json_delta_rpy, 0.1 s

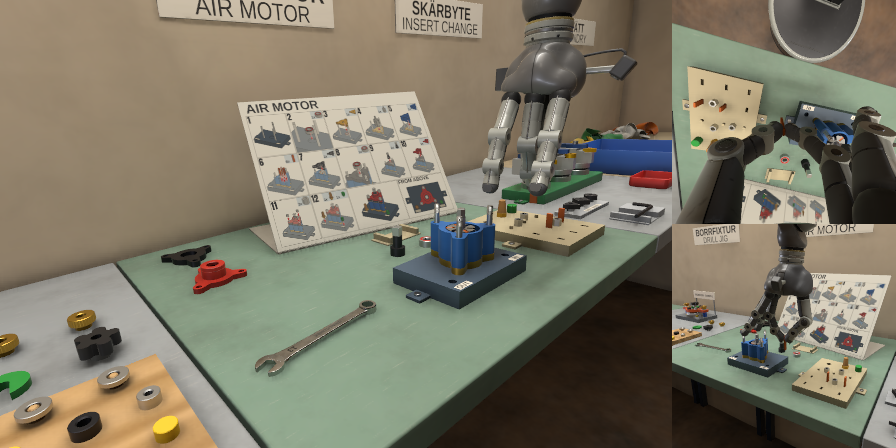R 462 -163 132, -2 8 -100, -19 98 9, 0, tips 0 -12 175, 30 102 174, 0 9 178, -30 95 176. Base. Camera 180 424 250, 76 -58 -28, -62 -78 -7

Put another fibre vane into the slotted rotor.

{"arm": {"position": {"x": 4.9, "y": 23.2, "z": 8.9}, "rotation": {"roll": -0.1, "pitch": 0.1, "yaw": 3.9}}}
